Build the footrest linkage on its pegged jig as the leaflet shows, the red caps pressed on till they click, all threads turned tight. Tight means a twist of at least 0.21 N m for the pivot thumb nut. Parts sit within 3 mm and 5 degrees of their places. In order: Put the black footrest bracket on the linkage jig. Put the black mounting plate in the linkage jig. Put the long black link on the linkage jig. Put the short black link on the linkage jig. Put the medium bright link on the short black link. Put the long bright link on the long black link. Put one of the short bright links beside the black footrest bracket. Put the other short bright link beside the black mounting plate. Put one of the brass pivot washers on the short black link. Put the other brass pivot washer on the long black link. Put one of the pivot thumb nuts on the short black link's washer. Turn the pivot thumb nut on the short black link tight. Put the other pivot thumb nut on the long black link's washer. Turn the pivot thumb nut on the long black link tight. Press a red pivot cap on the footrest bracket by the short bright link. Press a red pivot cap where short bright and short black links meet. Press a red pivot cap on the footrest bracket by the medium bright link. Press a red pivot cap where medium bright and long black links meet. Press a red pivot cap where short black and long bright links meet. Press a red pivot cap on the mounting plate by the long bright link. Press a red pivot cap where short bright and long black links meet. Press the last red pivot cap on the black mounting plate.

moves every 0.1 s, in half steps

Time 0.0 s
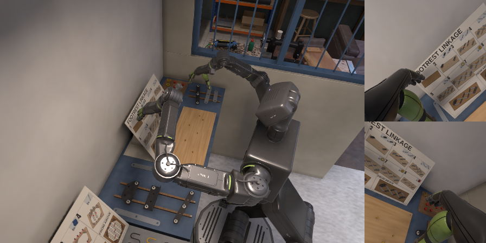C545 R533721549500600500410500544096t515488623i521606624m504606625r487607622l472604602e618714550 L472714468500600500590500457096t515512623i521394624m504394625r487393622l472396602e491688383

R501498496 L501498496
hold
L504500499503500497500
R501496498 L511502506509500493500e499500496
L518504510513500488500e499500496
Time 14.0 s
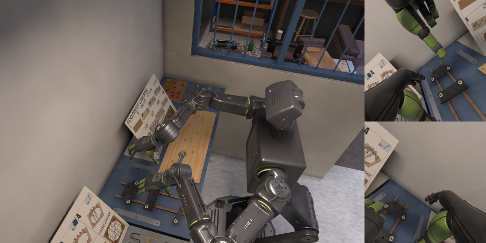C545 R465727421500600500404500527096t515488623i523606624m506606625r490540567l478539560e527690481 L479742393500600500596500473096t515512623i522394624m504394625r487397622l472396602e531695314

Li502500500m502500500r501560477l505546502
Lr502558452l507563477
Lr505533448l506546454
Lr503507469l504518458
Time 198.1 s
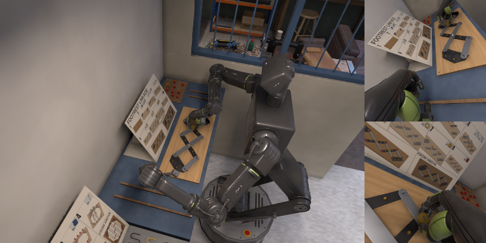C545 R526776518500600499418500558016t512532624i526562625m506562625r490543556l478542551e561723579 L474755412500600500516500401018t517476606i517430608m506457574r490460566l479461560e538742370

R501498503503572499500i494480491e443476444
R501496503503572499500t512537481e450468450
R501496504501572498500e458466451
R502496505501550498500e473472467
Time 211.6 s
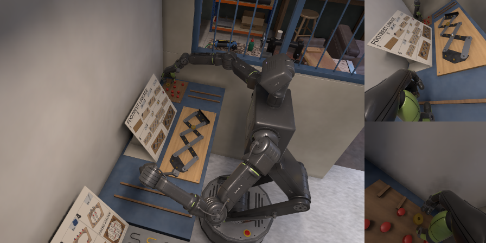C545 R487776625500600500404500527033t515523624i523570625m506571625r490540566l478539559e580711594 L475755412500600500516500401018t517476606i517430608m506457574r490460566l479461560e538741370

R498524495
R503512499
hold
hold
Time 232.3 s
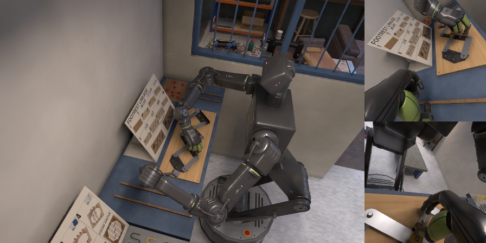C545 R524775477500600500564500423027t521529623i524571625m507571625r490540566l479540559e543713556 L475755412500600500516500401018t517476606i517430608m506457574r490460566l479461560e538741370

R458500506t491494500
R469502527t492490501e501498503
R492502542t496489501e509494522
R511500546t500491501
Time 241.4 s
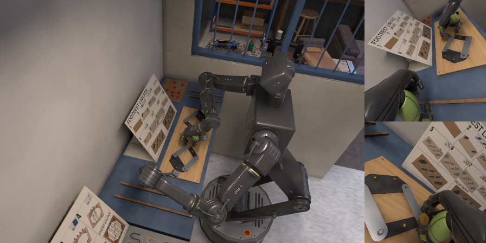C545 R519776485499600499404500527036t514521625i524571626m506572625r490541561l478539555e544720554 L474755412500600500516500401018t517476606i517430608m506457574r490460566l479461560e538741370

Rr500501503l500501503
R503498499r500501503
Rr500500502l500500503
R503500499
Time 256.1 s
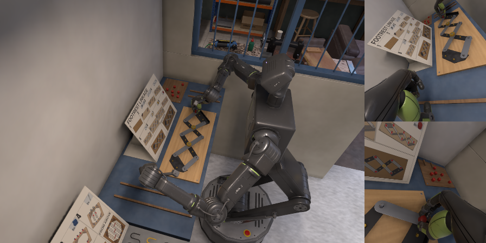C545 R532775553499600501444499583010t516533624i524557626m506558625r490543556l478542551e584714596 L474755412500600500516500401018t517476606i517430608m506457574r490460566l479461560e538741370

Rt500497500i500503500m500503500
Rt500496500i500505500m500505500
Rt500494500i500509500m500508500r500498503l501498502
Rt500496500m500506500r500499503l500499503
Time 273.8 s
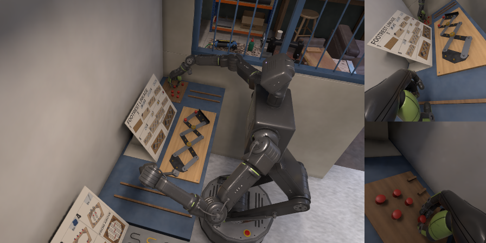C545 R498779620500600500400500492014t515531624i524560626m506560626r490540566l479539559e590715598 L474755412500600500516500401018t517476606i517430608m506457574r490460566l479461560e538741370

Rt500499500i500494500m500499499
Rt499500500i500497500m500498499
Rt500506499i499498499m500497499r500500499
Rt501512497i499498498m500495498r500500497l500500498
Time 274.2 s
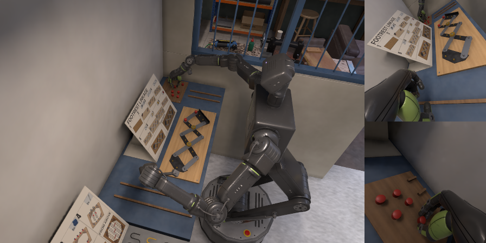C545 R498779620500600500400500492012t515530625i524557626m506558626r490540566l479539559e590715598 L475755412500600500516500401018t517476606i517430608m506457574r490460566l479461560e538741370

Rl501500497
R503492499i499495498m500494498r500500497
R503482499r500500497l501501497
R502464494500496500500r500500497
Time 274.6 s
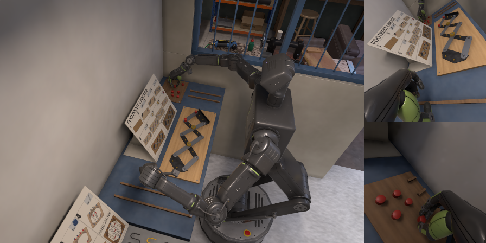C545 R498778620500600500400500492011t516532624i524558625m506558626r490540562l479539556e591715598 L474755412500600500516500401018t517476606i517430608m506457574r490460566l479461560e538741370

R504442489500490500500r500500497l500500498e502474505
R509436467500482500500i499495499r500500497l500500498
R516440438500474500500
R522456414500470500500
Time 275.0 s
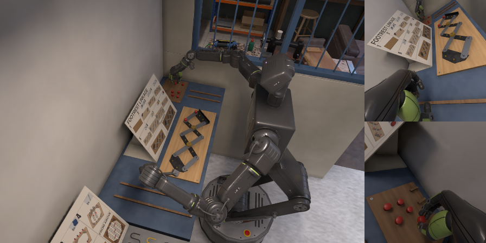C545 R500766613500600500402500479010t516532624i524557626m506557626r490540559l479539553e594710600 L474755412500600500516500401018t517476606i517430608m506457574r490460566l479461560e538741370

R523472404500468500500t500511497i499494498r500501498l500501498
R523486398500466500500t500512497m500493497
R523494398500466500500t501513496i498493497
R524498396498468499500r499501499l500501499e506494502
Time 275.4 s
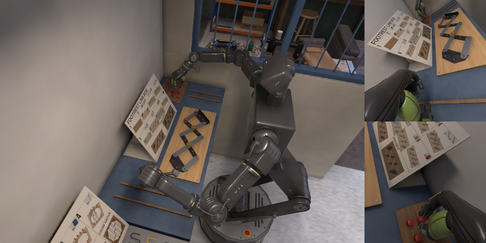C545 R504763592499600501410500456010t516532624i524557625m507557626r491541557l479540552e599709601 L475755412500600500516500401018t517476606i517430608m506457574r490460566l479461560e538741370

R525498399498468499500i498494498
R527496399498468499500r499502499
R529498398498468499500
R533498399500468500500
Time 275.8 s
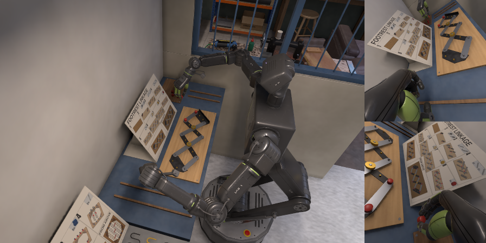C545 R509762570499600500423500436010t516532624i524558626m507557626r490543556l478541551e599708601 L475755412500600500516500401018t517476606i517430608m506457574r490460566l479461560e538741370

R536498403500466500500
R542498405498466499500
R548498407498468499500
R558498414500468500500e494498498
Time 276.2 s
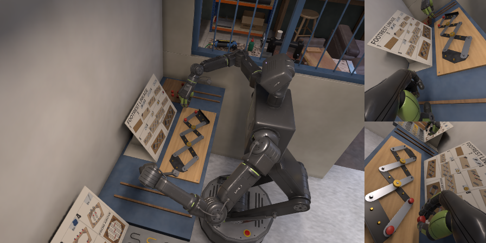C545 R518762550499600500441500420010t516532624i524558626m507557626r490543556l478541551e598709601 L474755412500600500516500401018t517476606i517430608m506457574r490460566l479461560e538741370

R569498425500468500500e504492501
R580498435498468499500
R586500443498468499500
R579508456498472499500
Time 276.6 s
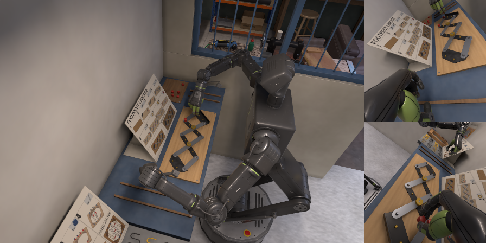C545 R534763535499600500462500408010t516532624i524558626m507557626r490543556l478541551e601708602 L474755412500600500516500401018t517476606i517430608m506457574r490460566l479461560e538741370

R566524470498476499500
R544536484501484498500
R522540493
R507530498
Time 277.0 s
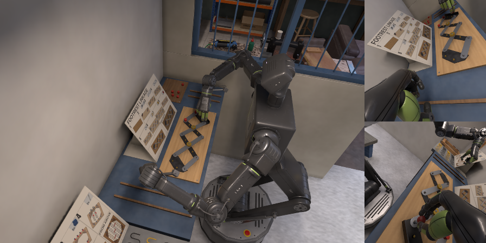C545 R543770530500600501473501404010t516532624i524558626m507557626r490543556l478541551e603711602 L475755412500600500516500401018t517476606i517430608m506457574r490460566l479461560e538741371

R502514501
hold
hold
hold
R502498501499500502500
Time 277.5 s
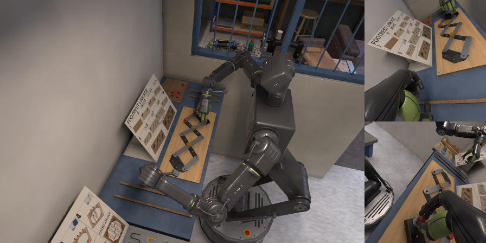C545 R544772530500600500473500404010t516532624i524558626m507557626r490543556l478541551e603711602 L475755412500600500516500401018t517476606i517430608m506457574r490460566l479461560e538741370

R502502501
R502506501
R500508500
R500506500
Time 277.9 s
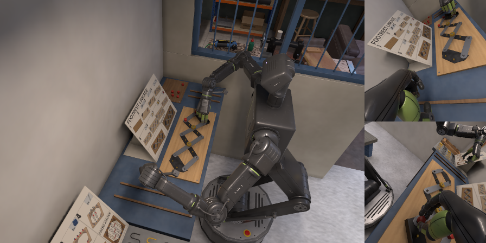C545 R543773530499600500473500404010t516532624i524558626m507557626r490543556l478541551e603712602 L475755412500600500516500401018t517476606i517430608m506457574r490460566l479461560e538741370

R502506501
R503506499
R503506499
R502504501
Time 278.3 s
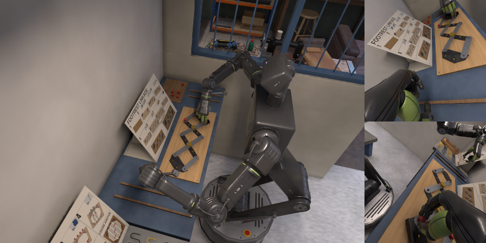C545 R543775530499600500473500404010t516532624i524558626m507557626r490543556l478541551e603712602 L474755412500600500516500401018t517476606i517430608m506457574r490460566l479461560e538741370

R502502501
hold
hold
hold
Rt500519494i499491497m499489495
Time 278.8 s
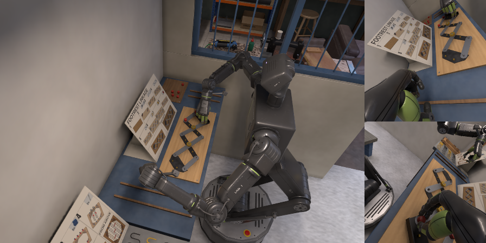C545 R543775530499600500473500404010t516532624i524557626m507557626r490543556l478541551e603712602 L474755412500600500516500401018t517476606i517430608m506457574r490460566l479461560e538741370

Rt501522492i498489496m499488494
R502500501l500501500
R502502501t501522492i498490496
R502502501
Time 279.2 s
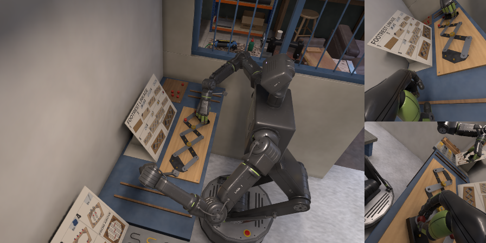C545 R543775530499600500473500404009t516533624i525557625m507557626r490543556l478542551e603712602 L474755412500600500516500401018t517476606i517430608m506457574r490460566l479461560e538741370

R503502499
R503504499
R502504501
R502506501
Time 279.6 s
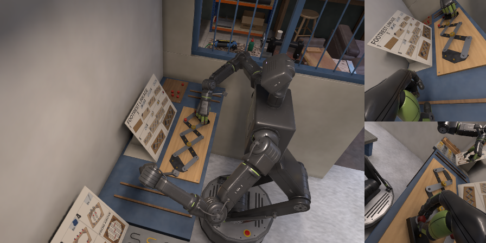C545 R543776530499600500473500404009t515533624i525556625m507557626r490543556l478542551e603713602 L475755412500600500516500401018t517476606i517430608m506457574r490460566l479461560e538741370

hold
R502506501
R502506501
R502508501t503522491i497492497
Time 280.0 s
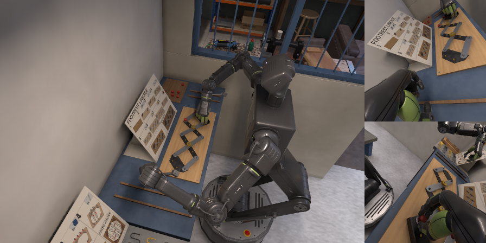C545 R543777530499600500473500404008t515533624i525556625m507556625r490543556l478542551e603713602 L475755412500600500516500401018t517476606i517430608m506457574r490460566l479461560e538741371

R502510501
R502510501
R502510501
hold
R500498500500500500500
R502498501
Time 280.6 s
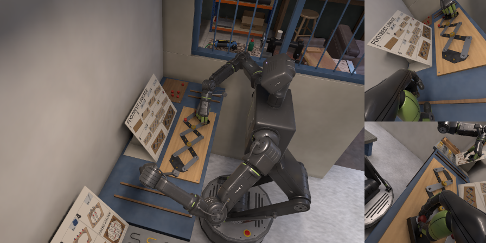C545 R543777530499600500473499404008t515533624i524556625m507556625r490543556l478542551e603713602 L475755412500600500516500401018t517476606i517430608m506457574r490460566l479461560e538741371

hold
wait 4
R502498501
R502496501t504522492i498491497
hold
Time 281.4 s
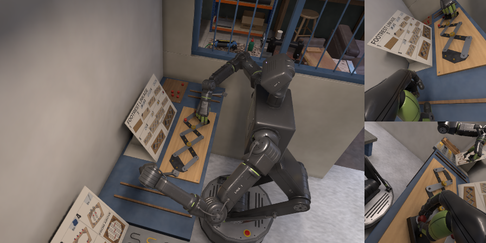C545 R543777530499600500473499404008t515533624i524556625m507556625r490543556l478542551e603713602 L474755412500600500516500401018t517476606i517430608m506457574r490460566l479461560e538741370

R503496499
hold
hold
Rt503517494i498493497m499491496
Rt501506499i499498499m499497499
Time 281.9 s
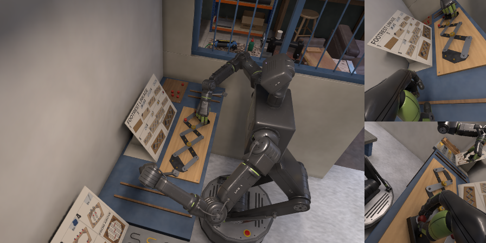C545 R543777530499600500473499404009t515533624i524557625m507556625r490543556l478542551e603713602 L474755412500600500516500401018t517476606i517430608m506457574r490460566l479461560e538741370

Rt500499500i500501500m500501500
R502496501t500497500i500503500m500503500
R502496501t500496499i500505500m501505500
Rt500494500i500510500m500510500r500498504l501498503
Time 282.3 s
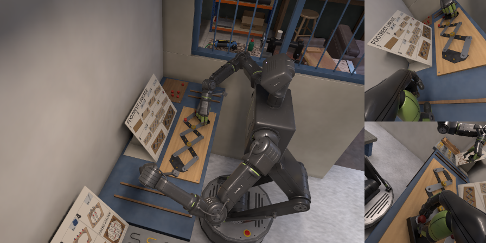C545 R543776530499600500473499404017t515529624i524561625m507561625r490543556l478542551e603713602 L474755412500600500516500401018t517476606i517430608m506457574r490460566l479461560e538741370

Rt500496500r500499504l500499503
Rt500499501i500504500m499505500r500498507l500499504
Rm499500500l500499502
Rm500499500r500500504l501498504
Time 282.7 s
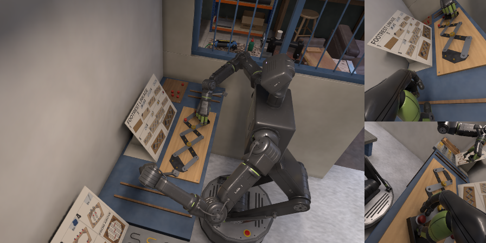C545 R543776530499600500473500404026t515526625i524567625m506567626r490540563l478540555e603713602 L474755412500600500516500401018t517476606i517430608m506457574r490460566l479461560e538741370

R502494501t500501500r500500502
R502484501r500500502l501499503
R498470499500502500500
R487450500500512500500r500500501l500500502
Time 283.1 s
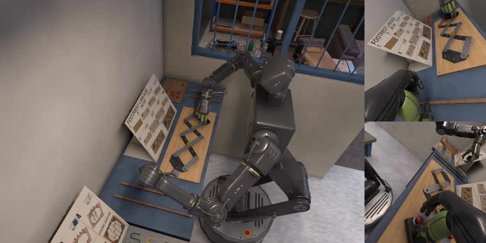C545 R543772530499600500471500404025t515527625i524567625m506566626r490540565l479539559e603712602 L474755412500600500516500401018t517476606i517430608m506457574r490460566l479461560e538741370

R471436503502524501500
R442448509503530499500
R417470518501534498500
R414486540500534500500
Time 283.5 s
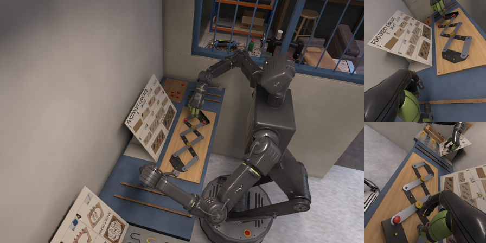C545 R529763533500600501450500413025t515527625i524567625m506566626r490540566l478539560e598710601 L474755412500600500516500401018t517476606i517430608m506457574r490460566l479461560e538741371

R424494565499536502500
R437498582499536502500e504490501
R445498589502534501500
R450496593502534501500
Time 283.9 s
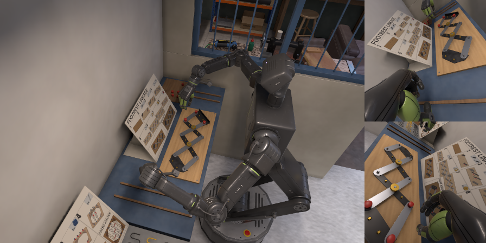C545 R515762551500600501430501429025t515527625i524567625m506566626r490540566l478539560e598709601 L475755412500600500516500401018t517476606i517430608m506457574r490460566l479461560e538741370

R454498594502536501500
R458498595501536503500
R462498597499534502500
R464498597500534500500
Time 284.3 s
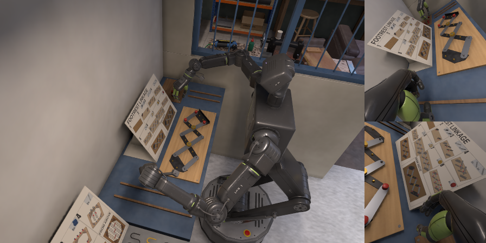C545 R506762572500600500414500450025t515527625i524567625m506566626r490540566l478539560e599709601 L474755412500600500516500401018t517476606i517430608m506457574r490460566l479461560e538741370

R466498598502534501500
R467498599502536501500
R471498600502536501500
R479496601502534501500e488494498
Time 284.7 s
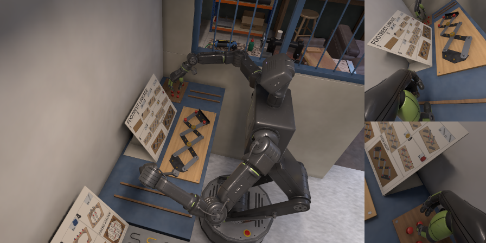C545 R500762594500600500403500474025t515527625i524567625m506566626r490540566l478539560e597709601 L474755412500600500516500401018t517476606i517430608m506457574r490460566l479461560e538741370

R488496602502534501500e490490499
R500496604502536501500
R516498599502536501500
R542498591502534501500
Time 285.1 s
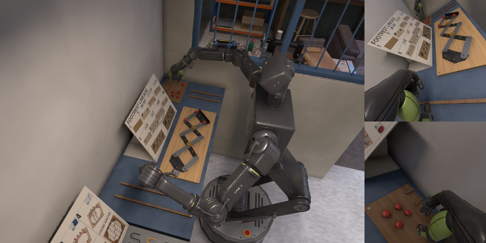C545 R501762616501600500400501500025t515527625i524567625m506566626r490540566l478539560e597708601 L474755412500600500516500401018t517476606i517430608m506457574r490460566l479461560e538742370

R561500579501534503500
R561514562499530502500
R550530545500526500500
R527538524501520498500
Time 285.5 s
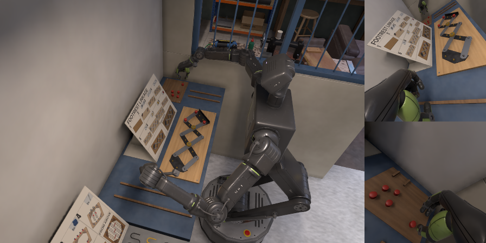C545 R513767628500600500402500521025t515527625i524567625m506566626r490540566l478539560e607708603 L475755412500600500516500401018t517476606i517430608m506457574r490460566l479461560e538742370

R510536508502516501500
R502522501
R503506499500502500500
hold
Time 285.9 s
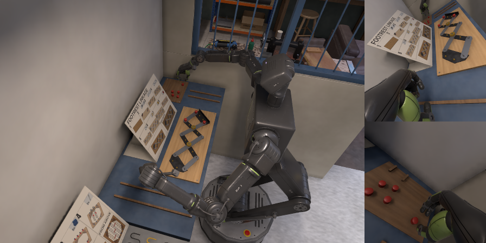C545 R513771629500600500404500526025t515527625i524567625m506566626r490540566l478539560e608709603 L474755412500600500516500401018t517476606i517430608m506457574r490460566l479461560e538742370

hold
R500510494
R499524491
R501530492
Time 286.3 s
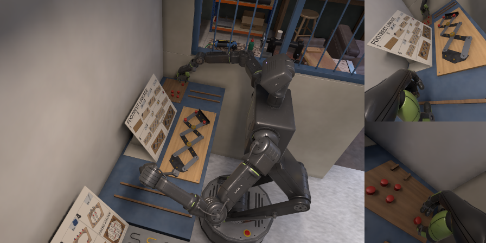C545 R513775628500600500403500526025t515527625i524567625m506566626r490540566l478539560e607710602 L475755412500600500516500401018t517476606i517430608m506457574r490460566l479461560e538742370

R501526496
R503520497
R503512497
R501506498
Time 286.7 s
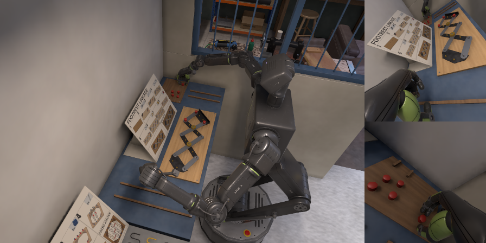C545 R513779628500600500404500526025t515527625i524567625m506566626r490540566l478539560e607711602 L475755412500600500516500401018t517476606i517430608m506457574r490460566l479461560e538742370

hold
hold
R503496499
Rt500506500i500495500m500494500
hold
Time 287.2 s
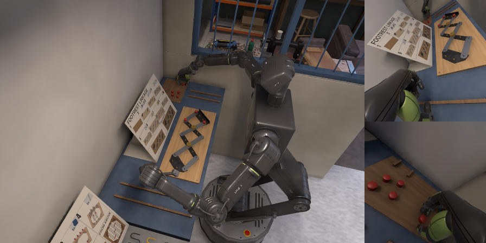C545 R513779628500600500404500526023t515528625i524566625m507565626r490540566l478539560e606712602 L475755412500600500516500401018t517476606i517430608m506457574r490460566l479461560e538742370

Rt500505500i500495500m500494500
Rt500505500i500495500m500494500
Rt500501500i500495500m500499500
Ri499495500
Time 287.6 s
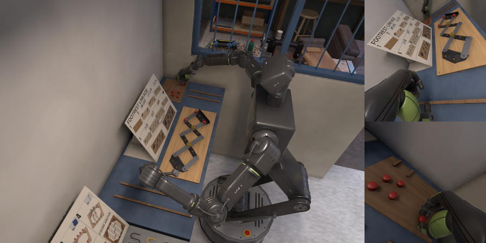C545 R513779628500600500404500526013t515532625i524560626m507560626r490540566l478539560e606712602 L475755412500600500516500401018t517476606i517430608m506457574r490460566l479461560e538742370

Rt500506498i499499499m500496498
Rt501511497i499498499m499494498r500500498l501501498
R501496498r500500497
R501486498t501510497i499496499l501501497
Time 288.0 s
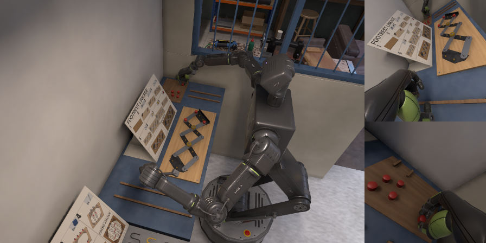C545 R513779628500600500404500526011t515534624i524560626m506559626r490541564l479539558e606712602 L475755412500600500516500401018t517476606i517430608m506457574r490460566l479461560e538742370

R501470498t501510497i499495498m500494497r500500497
R498444495t500510497i499494498r500500497l501500498
R489424488l500500498e499476502
R466426469m500494498r500500497l500500498
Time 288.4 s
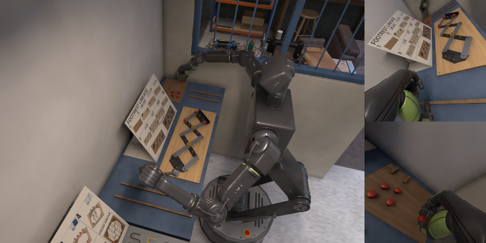C545 R512769627500600500404500526010t515534624i524559625m506559625r490540561l479540555e607709603 L475755412500600500516500401018t517476606i517430608m506457574r490460566l479461560e538741370

R445444447t500511497l500500498
R445470421r500501497l500501498
R459488405t500512496l500501498
R483496392i499494498m500493497r500501498l500501498
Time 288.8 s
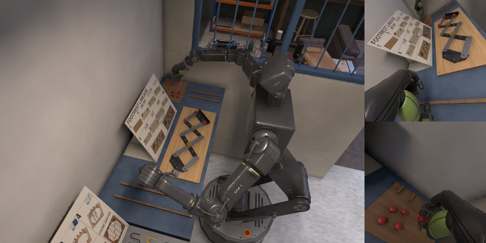C545 R501762612500600500404500526010t515534624i524559625m506559626r490541558l478541553e600707601 L474755412500600500516500401018t517476606i517430608m506457574r490460566l479461560e538741370

R503498389t500513496r500501498l500501498
R516498389500496500500
R519498390500490500500r500501499e496492501
R519500390500488500500r500501499e492496497
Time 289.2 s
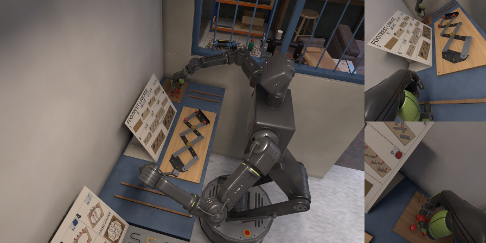C545 R502762588500600501403500523010t515534624i524559625m506559626r490542556l478542551e600707601 L475755412500600500516500401018t517476606i517430608m506457574r490460566l479461560e538742370

R518500390498488499500e482502496
R518500390499488497500e471504492
R516498389501488498500e465502492
R514498388500488500500e456504487
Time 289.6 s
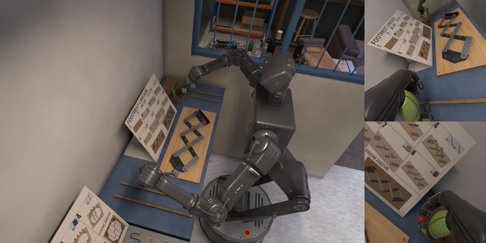C545 R505762564500600501401500515010t515534624i524559625m506559626r490543556l478542551e594707600 L474755412500600500516500401018t517476606i517430608m506457574r490460566l479461560e538741370

R514500388498488499500e452508485
R511496389498488499500e443500480
R511500389500488500500
R509498389500488500500
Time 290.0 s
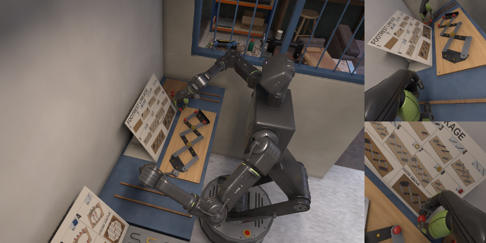C545 R507762540500600501400500506010t515534624i524559625m506559626r490543556l478542551e582708596 L474755412500600500516500401018t517476606i517430608m506457574r490460566l479461560e538741370

R509500389498488499500
R509500389500488500500
R510502393500488500500e426508446
R509518408500490500500e436512448
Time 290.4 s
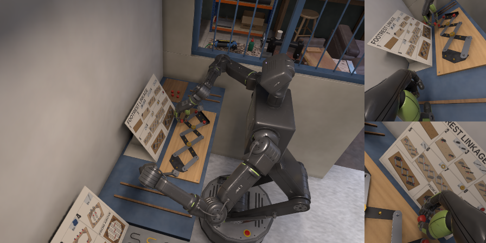C545 R509762516500600501400500497010t515534624i524559625m506559626r490543556l478542551e566710586 L474755412500600500516500401018t517476606i517430608m506457574r490460566l479461560e538741370

R507534431500492500500e453518458
R505542461498494499500
R503538486497494501500
R504524499
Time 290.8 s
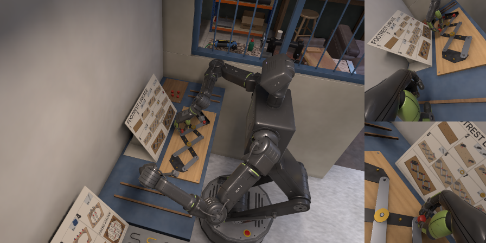C545 R509771506500600501400501492010t515534624i524559625m506559626r490543556l478542551e560715580 L474755412500600500516500401018t517476606i517430608m506457574r490460566l479461560e538741370

hold
R502498501
hold
hold
